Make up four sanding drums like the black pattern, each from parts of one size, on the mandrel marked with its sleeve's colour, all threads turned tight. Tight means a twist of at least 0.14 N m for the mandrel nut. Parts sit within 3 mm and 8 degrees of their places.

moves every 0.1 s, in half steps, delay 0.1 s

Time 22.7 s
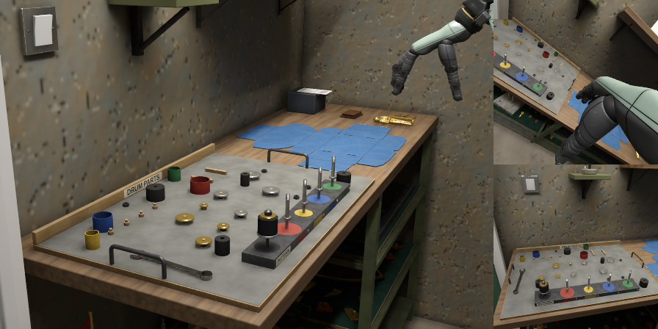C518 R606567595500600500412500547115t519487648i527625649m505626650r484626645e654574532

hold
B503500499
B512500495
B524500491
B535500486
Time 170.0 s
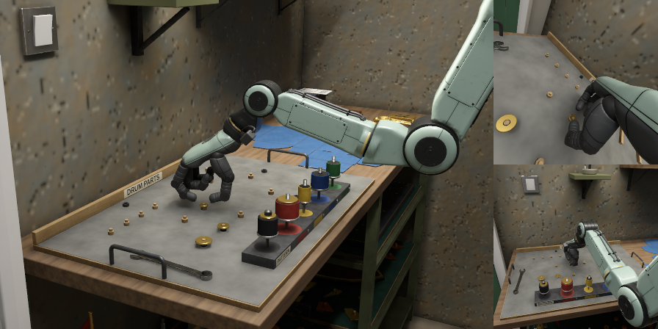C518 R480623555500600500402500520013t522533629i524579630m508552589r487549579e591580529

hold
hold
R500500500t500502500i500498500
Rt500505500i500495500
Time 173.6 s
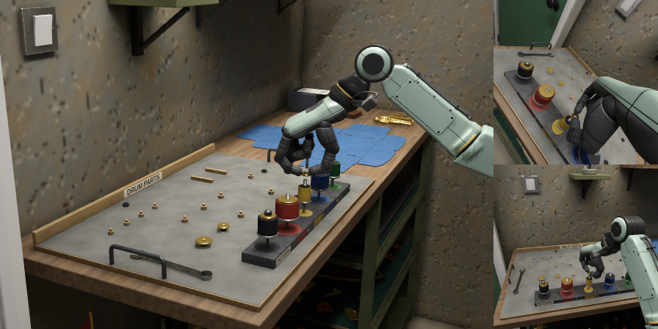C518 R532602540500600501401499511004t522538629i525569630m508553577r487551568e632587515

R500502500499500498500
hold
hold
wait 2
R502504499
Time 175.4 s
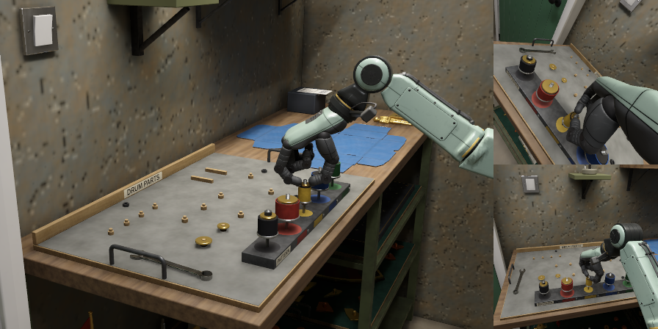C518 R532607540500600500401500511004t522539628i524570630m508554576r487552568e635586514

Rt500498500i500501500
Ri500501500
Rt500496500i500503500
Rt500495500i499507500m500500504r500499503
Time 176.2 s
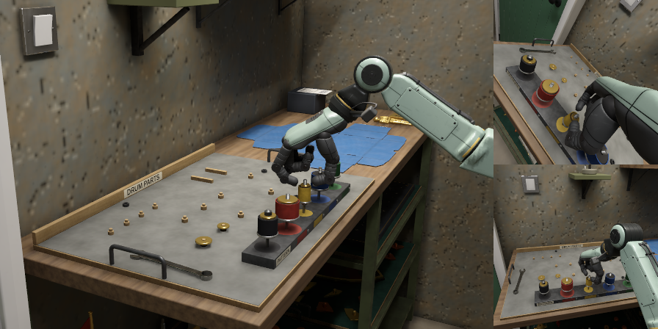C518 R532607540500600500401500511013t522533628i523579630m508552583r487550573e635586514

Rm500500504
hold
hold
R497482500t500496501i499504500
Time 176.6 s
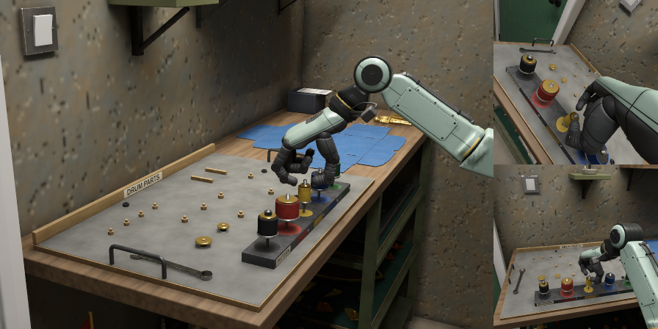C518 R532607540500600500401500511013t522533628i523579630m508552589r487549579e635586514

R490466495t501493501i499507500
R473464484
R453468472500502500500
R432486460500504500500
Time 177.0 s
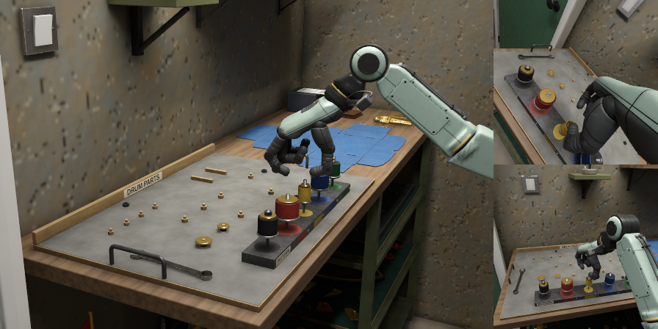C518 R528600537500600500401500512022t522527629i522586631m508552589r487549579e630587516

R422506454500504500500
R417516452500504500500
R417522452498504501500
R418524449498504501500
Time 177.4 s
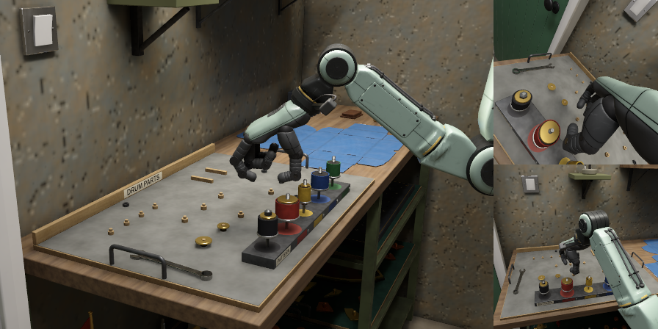C518 R510601527501600500401501515023t523527629i522586631m508552589r487549579e616587519

R419524451500504503500
R417526452500504503500
R422530454498504501500
R435536461500504503500
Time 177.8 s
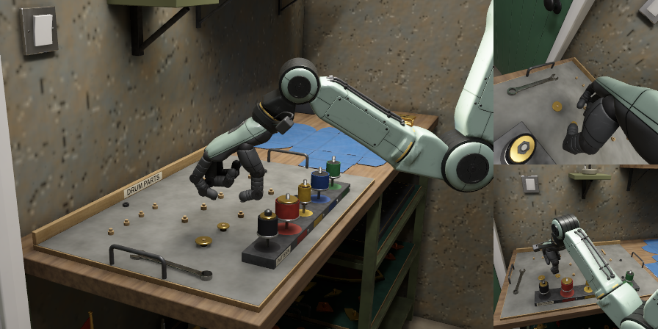C518 R492607516501600500402501518023t523527629i522586631m508552589r487549579e603584518

R453542472
R474536485
R490526495
R497516500
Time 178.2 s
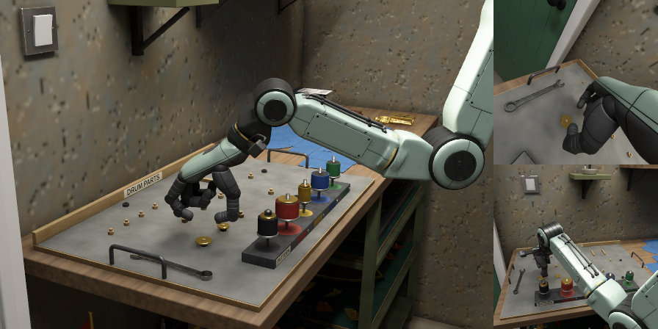C518 R483615511500600500402500520023t523527629i522586631m508552589r487549579e595583516

R498508501
hold
hold
hold
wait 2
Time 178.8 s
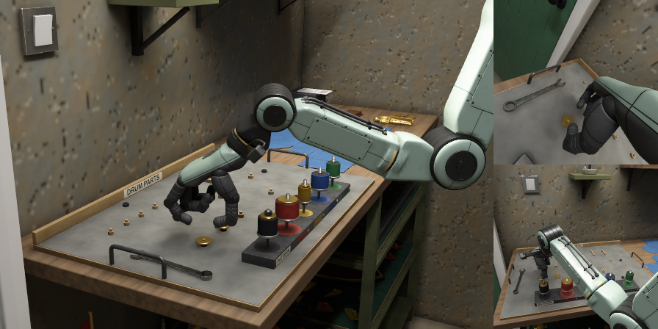C518 R483616511500600500402499520023t523527629i522586631m508552589r487549579e596583516

R501514502
R503526500
R503532500
R500534500
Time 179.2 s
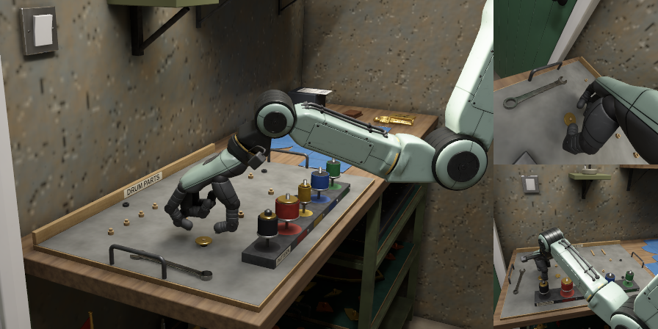C518 R483620511500600500402500520023t523527629i522586631m508552589r487549579e597583516

R500526500500502500500
R500516500
R500506500500500500500
hold
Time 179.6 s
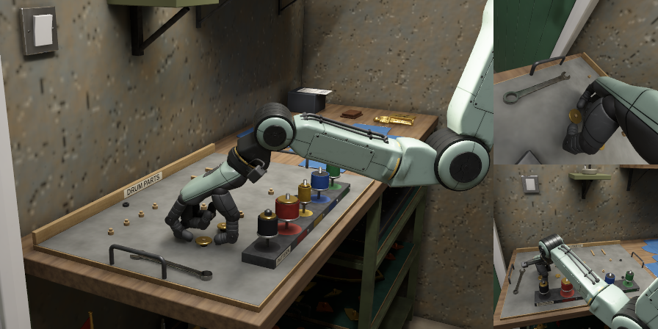C518 R483625511500600500402500520023t523527629i522586631m508552589r487549579e598583516

hold
R500500500t499502500i500498500
Rt500506500i501495500
hold
Ri501495500
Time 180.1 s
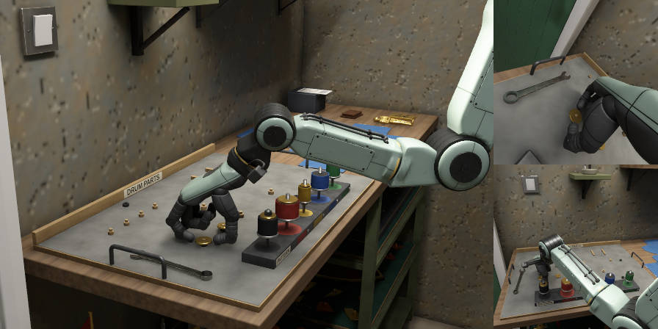C518 R483625511500600500402500520018t522530629i523583631m508552589r487549579e598583516

Ri500495500
Ri500495500
Rt500498499i500499499
Rt500500498i500498498m500500498r500500499
Rt500503498i501497498m500500496r500500496
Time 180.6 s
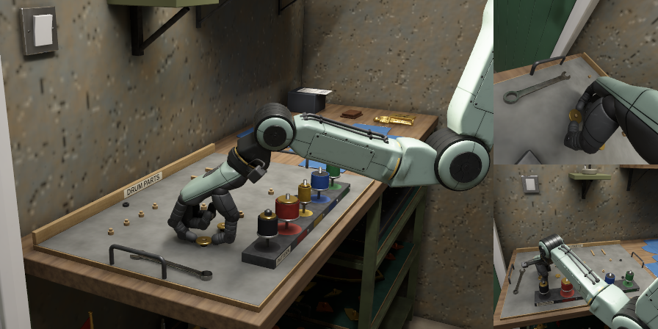C518 R483625511500600500402500520015t523531629i523578630m508552589r487549579e598583516

Rt500503499
Ri500497500m500500496r500500496
Rt500502500i500496500m500500496r500500497
Rm500500496r500501497
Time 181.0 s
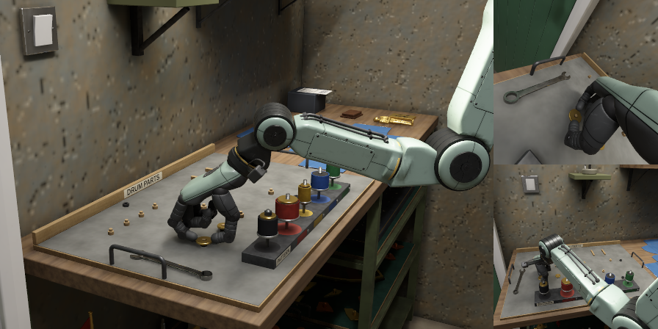C518 R483625511500600500402500520013t523533628i523578630m508552584r487549575e598583516

hold
Rm500501498r500501498
R500500500
R500490500
R501476502
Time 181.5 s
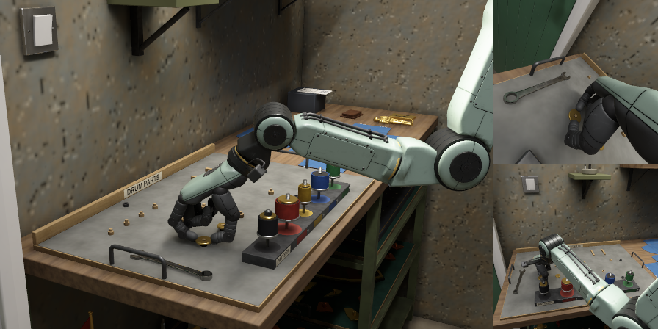C518 R483625511500600500402500520013t523533629i523577631m508553581r487550572e598583516

R509452508t500503499i501495498m500500499
R520436517t500503498m500500498r500501498
R540436535500498500500
R561448551t500504498i501494497m500501497r500501497
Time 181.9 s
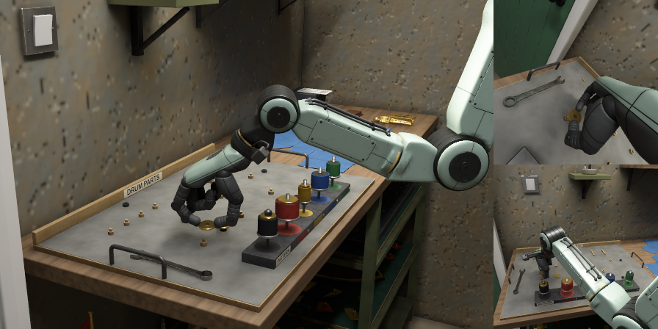C518 R485615513500600500402499520013t523533629i523577631m508553579r487550571e598583516

R572462560499496498500
R574474563
R576480564500496497500
R578480565502496499500
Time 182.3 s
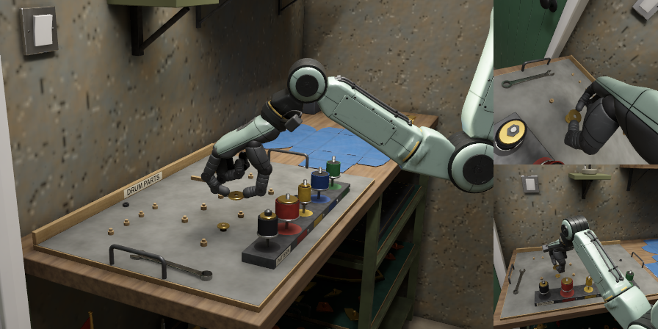C518 R500606525499600500402499518013t523533629i523577631m508554577r487551568e608586519

R578480565
R578482565500498497500
R578482565500496497500
R576482564
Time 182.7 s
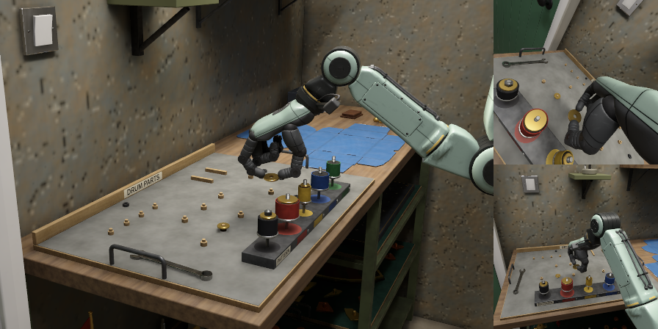C518 R517601539499600500401499516013t523533629i523577631m508554577r487551568e620587519

R576482564502496499500
R576486564
R569500557500498497500
R554512546500498497500
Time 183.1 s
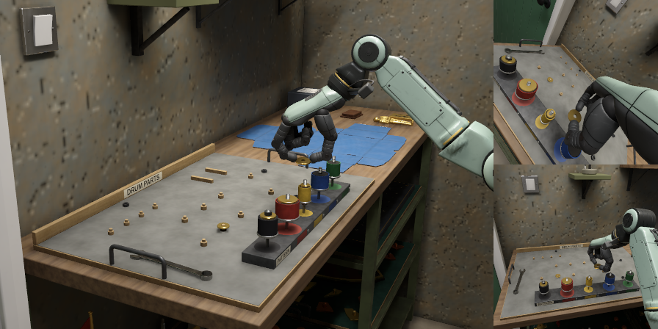C518 R534597553499600500401499513013t523533629i523577631m508554577r487551568e627587517

R535520528
R513522512
R504516505
R501508502
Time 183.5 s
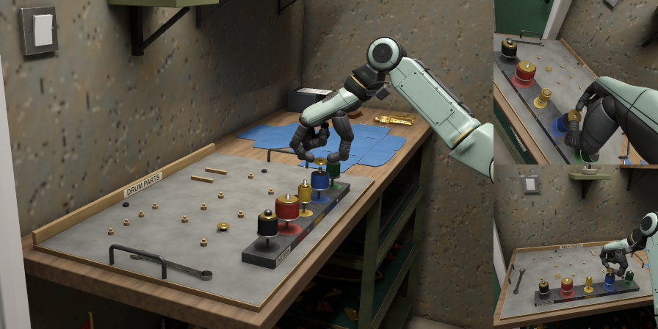C518 R542601560500600500401500512013t523533629i523577631m508554577r487551568e630587514

hold
hold
hold
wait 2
R500506500
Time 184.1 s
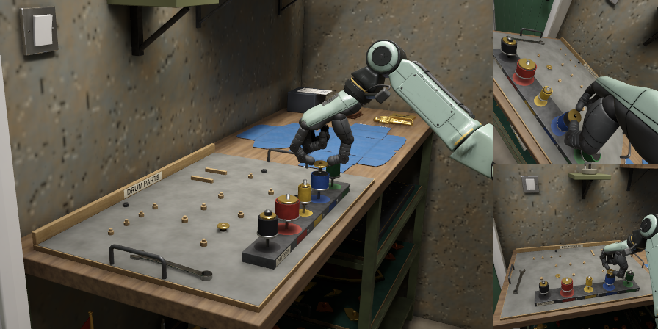C518 R542602560500600500401500512013t523533629i523577631m508554577r487551568e630587513

R500510500
R500512500
R500512500
R500514500
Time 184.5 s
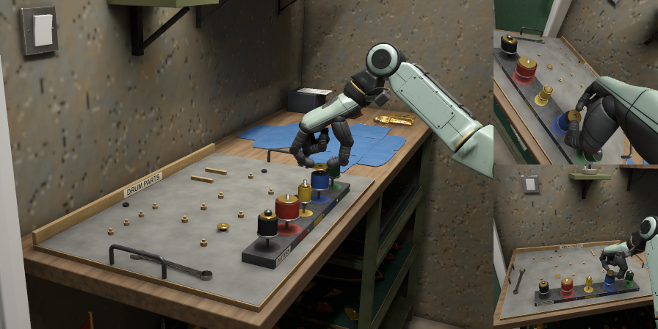C518 R542604560500600500401500512013t523533629i523577631m508554577r487551568e631587513

R500514500
R500508500
hold
hold
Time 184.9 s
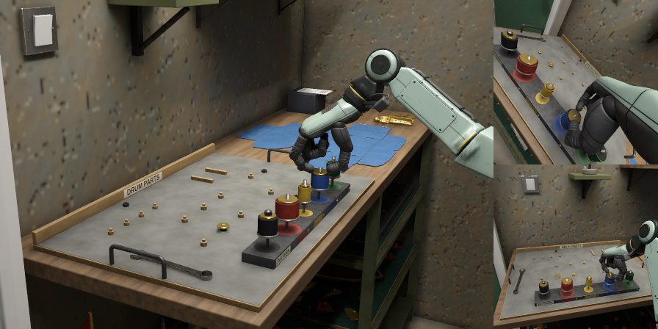C518 R542606560500600500401500512013t523533629i523577631m508554577r487551568e632587512

Rt500502499i501497499
Rt501500500i500499500
Rt500499500i500501500
hold
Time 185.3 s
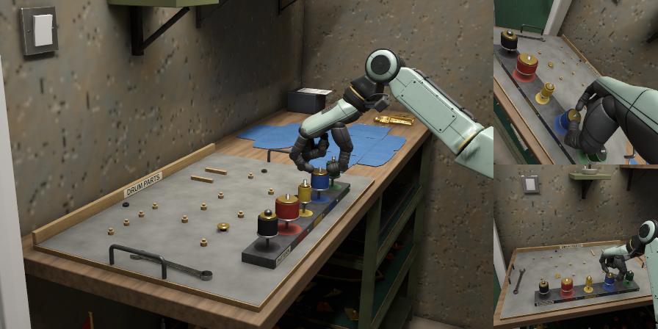C518 R542606560500600500401500512013t523533629i523577631m508554577r487551568e632587512

Rt500498500i500502500
Rt499496500i499504500m500499504r500499504
Rt499494501i499507500m500498508r500498507
Rt499496500m500498509r500497508
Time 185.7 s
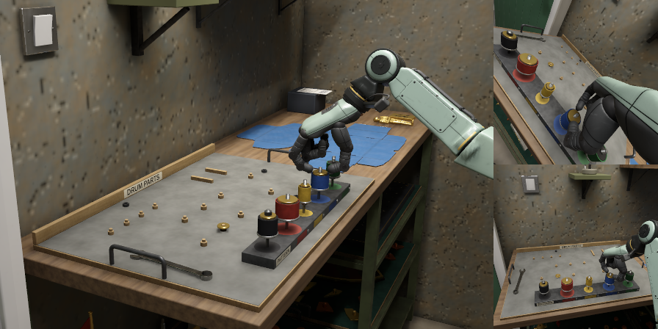C518 R542606560500600500401500512018t523530629i523581631m508553579r487550570e632587512

Rm500500507r500499506
Rt500500499m500500505r500500505
Rr500500503
Rm500500502
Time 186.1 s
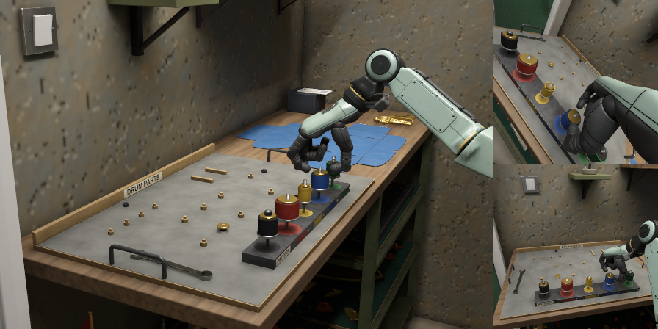C518 R542606560500600500401500512022t522527629i522585631m508552588r487549578e632587512

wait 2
R496484498
R489468493t500502500i500498500
R469466479500504500500i500498499
R448474466500508500500t500506499i501493498m500500498r500500498
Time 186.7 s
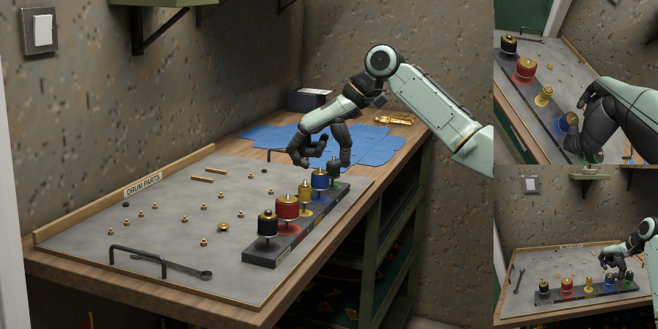C518 R541603560500600500401500512022t522527629i522585631m508552589r487548579e630587513

R431490456500510500500t500502500i500499500m500500501r500500501
R419506451500512500500t500503499i500496499m500500499r500500499
R416516448498512501500t500499501i500502501m500500501r500500501
R418520446498512501500
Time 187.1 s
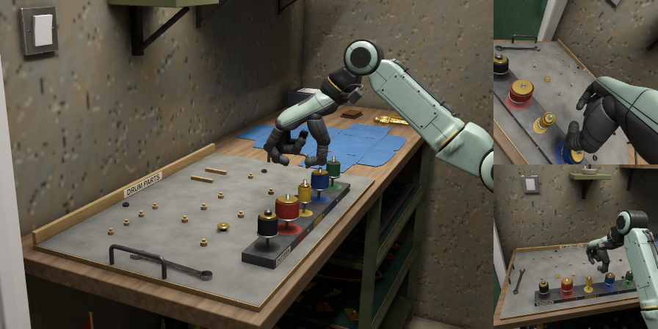C518 R527600551501600501402501520016t522531628i523581630m508552589r487548579e624587518

R418522446500512503500r500500501
R416522448500512503500t500499500
R418524449500512503500
R422526451498512501500
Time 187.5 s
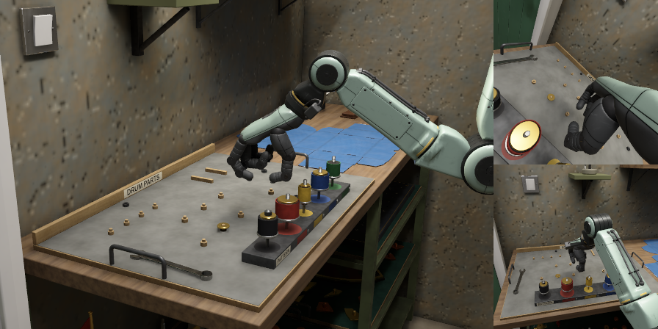C518 R508605539501600500404501529018t522530629i523582630m508552589r487548580e613586520

R433534457500510500500
R449540467501506502500
R472536482500504503500
R490528495
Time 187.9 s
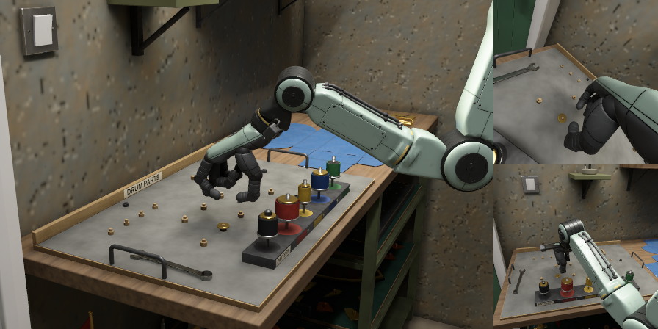C518 R493612529501600501407501536018t522530629i523582630m508552589r487548580e603585519

R498516501
R500508503
hold
R500502500
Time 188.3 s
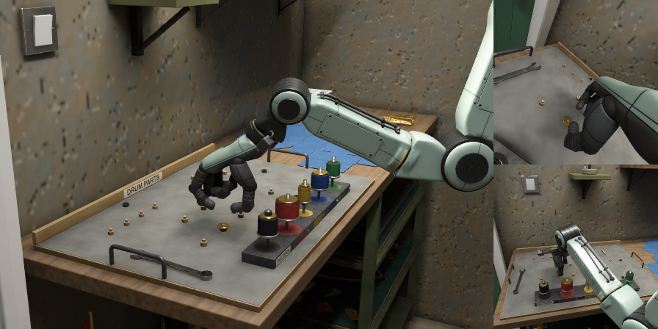C518 R491616528500600500407500537018t522530629i523582630m508552589r487548580e603585519

hold
hold
hold
R502522499
R502542499
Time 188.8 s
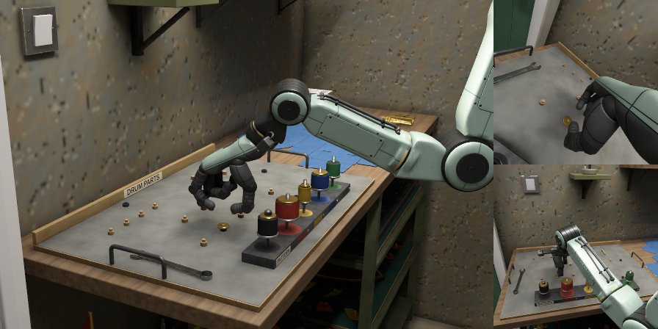C518 R491616528500600500407500537018t522530629i523582630m508552589r487548580e603585519

R500540500
R500528500
R500516500
hold
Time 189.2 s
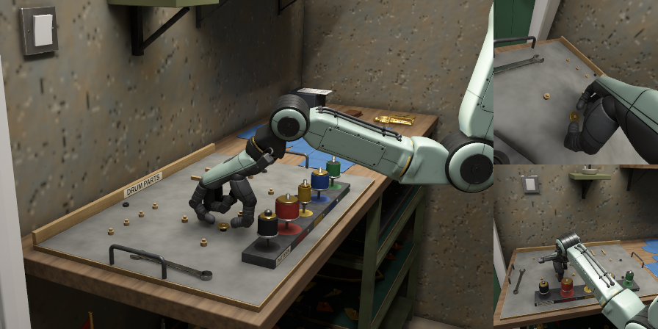C518 R492624528500600500407500537018t522530629i523582630m508552589r487548580e605585518

hold
Rt500502500i500498500
Rt500505500i500495500
hold
Ri500495500
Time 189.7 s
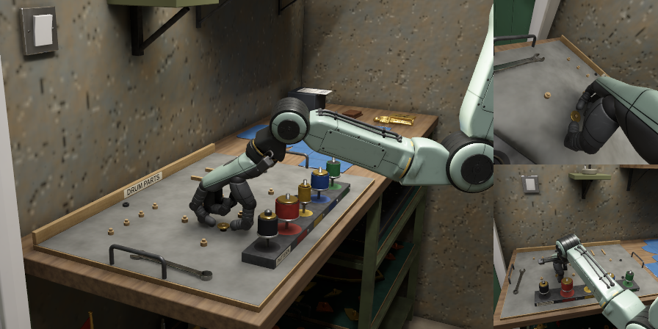C518 R491625528500600500407500537015t522532629i523580630m508552589r487548580e606585518

Rt500502500i501495500
Ri501495500
Rt500499500i500499500
Rt500500499i500499499m500500499r500500499
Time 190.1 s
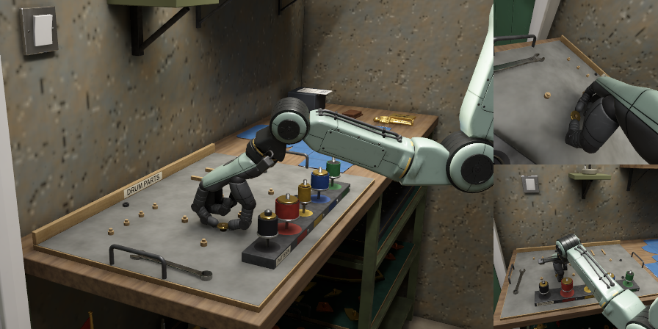C518 R491625528500600500407500537009t522535629i524575631m508552589r487548580e606585518

Rt500502498i500498498m500500497r500500497
Rm500500496r500500496
Rt501503499i501497499m500500496
Rm500500496r500500497
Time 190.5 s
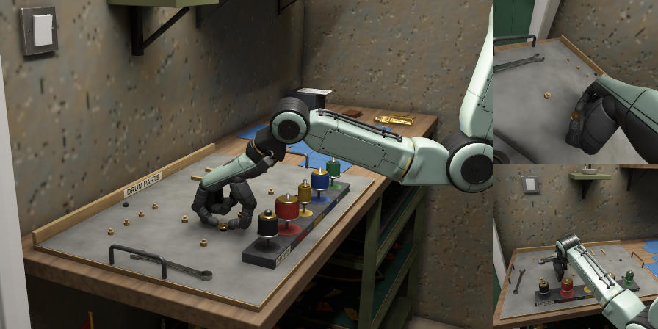C518 R491625528500600500407500537008t522536628i524574630m508552587r487548577e606585518

Ri500497500m500500496r500501497
R500498500i500496499
R500488500r500501498
R501474502t500503499m500500499r500501498
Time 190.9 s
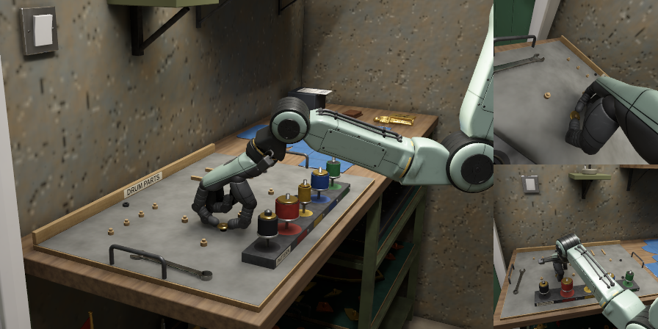C518 R492625528500600500407500537007t523536628i524574630m508553582r487549573e606585518

R509452508i501496498m500501498r500501498
R521436519t500504498i501495498m500501497r500501497
R542438538
R562450552m500500497r500501497
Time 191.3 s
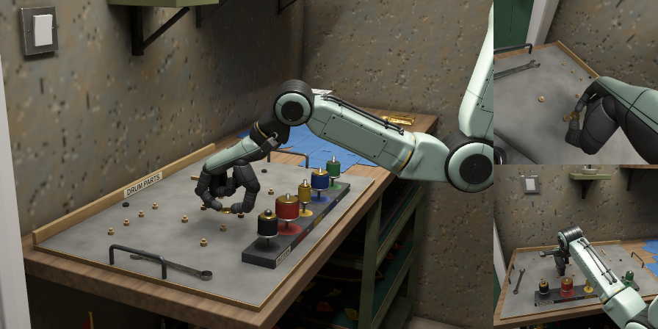C518 R494615530499600500407499537008t523536629i524574630m508553580r487550571e605585519

R573466561
R577478566
R578482568
R575482567
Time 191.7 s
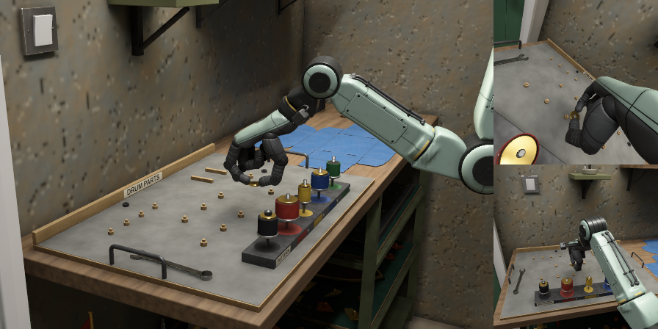C518 R509607543499600500407499537008t523536628i524574630m508553577r487551568e615586520

R577484566
R578484568
R578484568
R577484569
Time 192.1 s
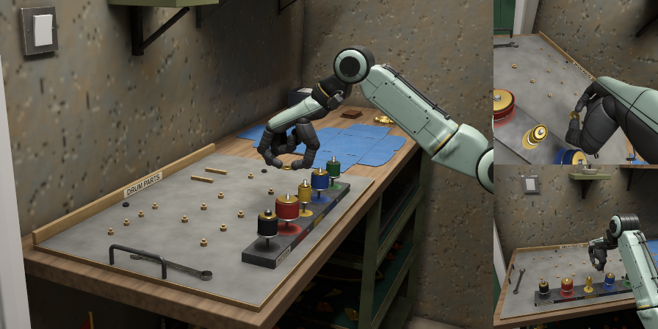C518 R526602558499600500407499536008t523536628i524574630m508553577r487551568e624587518

R578484568
R575486567
R569494560
R558504550
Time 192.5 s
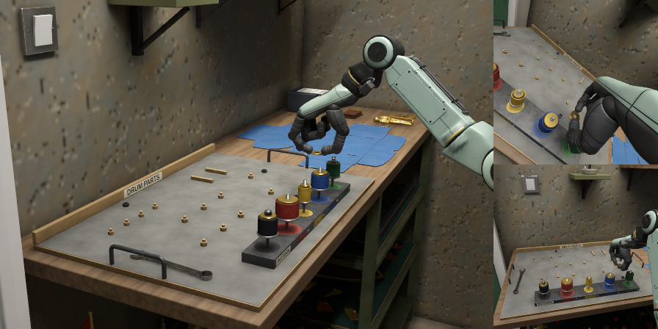C518 R543599573499600500407499536008t523536628i524574630m508553577r487551568e627587516

R537514534
R517520517
R507514505
R501506502
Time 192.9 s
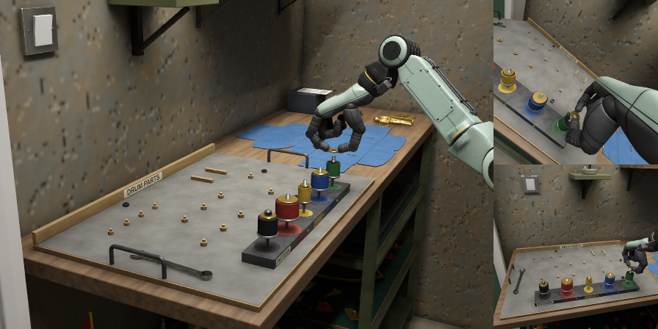C518 R552601580499600500407499536008t523536628i524574630m508553577r487551568e627587515

R501502502
hold
R500500500
hold
hold
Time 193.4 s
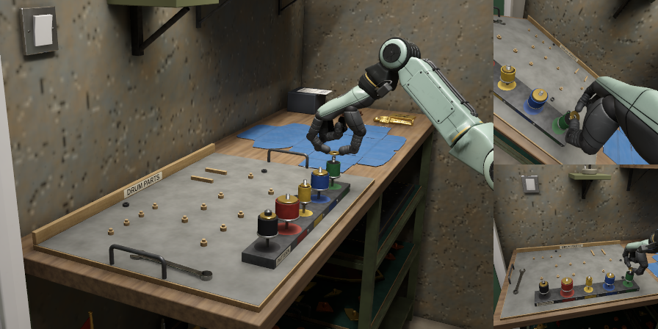C518 R553602581500600500407500537008t523536628i524574630m508553577r487551568e628587514

R499504498
R499510498
R500512500
R500512500
R500514500
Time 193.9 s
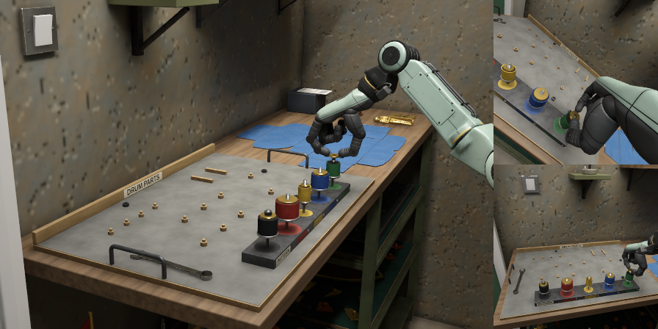C518 R552604581500600500407500537008t523536628i524574630m508553577r487551568e628587514

R500514500
R500510500
hold
hold
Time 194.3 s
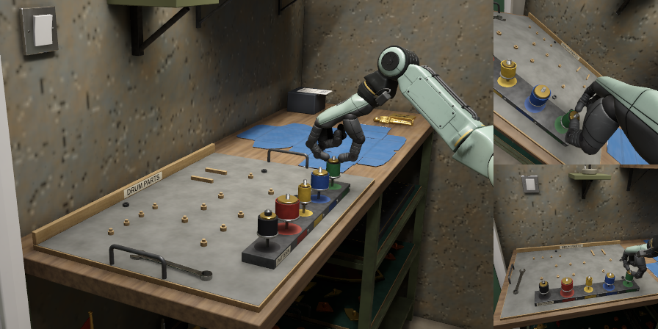C518 R552607581500600500407500537008t523536628i524574630m508553577r487551568e629587512

hold
Rt500502499i501497499
Rt499500500i500499500
Rt500499500i500501500
hold
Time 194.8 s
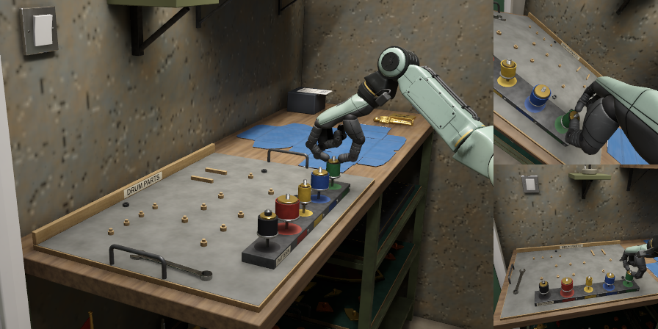C518 R552607581500600500407500537008t523536629i524574631m508553577r487551568e629587512

Rt501498500i500502500
Rt500496500i499505500m500499505r500498504
Rt500494501i499507500m500499508r500497507
Rt499497500m500499509r500497508
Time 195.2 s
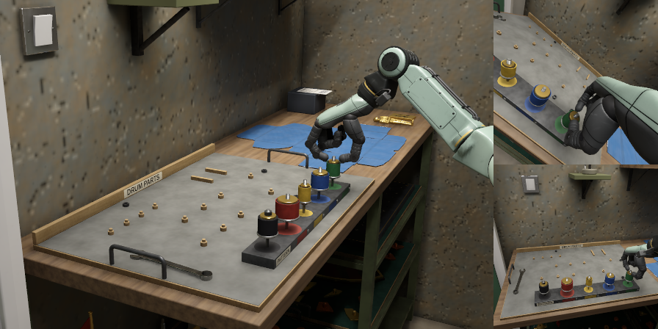C518 R552607581500600500407500537013t523533628i524577631m508552579r487550570e629587512

Rm500500507r500499507
Rm500500505r500500505
hold
hold
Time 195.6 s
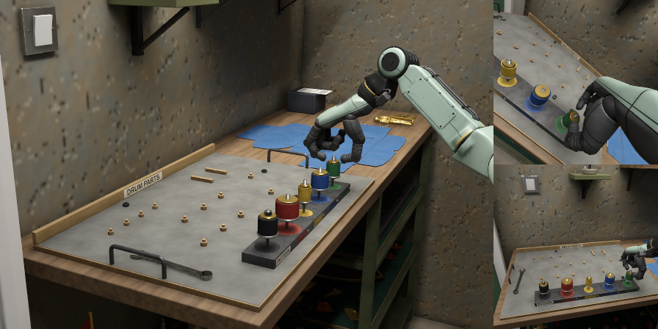C518 R552607581500600500407500537017t522531629i523582631m508552589r487548579e629587512

R497482503500498500500r500500501
R494468508500496500500t500502500i500498500
R478466521500488500500t500505500i500496500
R463474537500480500500t500504499i500496499r500500499
